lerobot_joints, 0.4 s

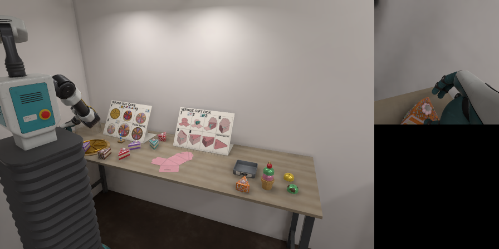R joints 19 34 69 83 -71 -73, 500 -350 85, 18 24 -95, 57 77 30, 47, tips 15 16 125, 24 78 126, 7 78 126, -10 40 66, -21 39 60. Torso joints 460. Base. Camera -1178 364 789, 56 -75 -36, -80 -60 -1
{"j1.pos": 19.5, "j2.pos": 34.3, "j3.pos": 69.2, "j4.pos": 83.2, "j5.pos": -71.1, "j6.pos": -73.2, "grip.pos": 49, "thumb_x.pos": 15.0, "thumb_y.pos": 15.9, "thumb_z.pos": 124.5, "index_x.pos": 23.7, "index_y.pos": 77.8, "index_z.pos": 125.7, "middle_x.pos": 6.7, "middle_y.pos": 77.9, "middle_z.pos": 125.7, "ring_x.pos": -9.7, "ring_y.pos": 40.1, "ring_z.pos": 66.0, "little_x.pos": -21.5, "little_y.pos": 39.3, "little_z.pos": 59.6, "t1.pos": 460.0, "forward.pos": 0.0, "left.pos": 0.0, "turn_left.pos": 0.0}

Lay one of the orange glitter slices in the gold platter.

{"j1.pos": 21.8, "j2.pos": 32.0, "j3.pos": 61.1, "j4.pos": 82.7, "j5.pos": -70.4, "j6.pos": -79.8, "grip.pos": 49, "thumb_x.pos": 15.2, "thumb_y.pos": 15.3, "thumb_z.pos": 124.6, "index_x.pos": 23.7, "index_y.pos": 78.3, "index_z.pos": 125.7, "middle_x.pos": 6.6, "middle_y.pos": 78.2, "middle_z.pos": 125.7, "ring_x.pos": -9.7, "ring_y.pos": 40.1, "ring_z.pos": 65.5, "little_x.pos": -21.3, "little_y.pos": 39.4, "little_z.pos": 59.6, "t1.pos": 460.0, "forward.pos": 0.1, "left.pos": 0.1, "turn_left.pos": 0.0}
